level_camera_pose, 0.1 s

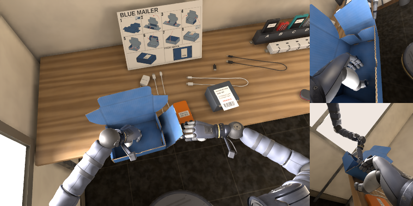R 120 924 289, -73 68 0, -68 -73 -1, 45, tips 15 16 124, 21 77 125, 4 77 126, -12 78 122, -28 80 109. L -110 954 272, -12 98 -13, -67 -18 -72, 47, tips 15 -16 125, 21 -77 126, 4 -78 125, -12 -78 121, -28 -80 109. Base. Camera 1777, -1 89 45, 100 1 0
R530731322427568500432427499045t500500500i500500500m500500500r500500500l500500500 L472739318488598487433482428047t500500500i500500500m500500500r500500500l500500500 B500500500

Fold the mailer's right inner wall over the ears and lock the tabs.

R523727322430571487431429487046m500501500 L471742317486598485434479428052i500489501
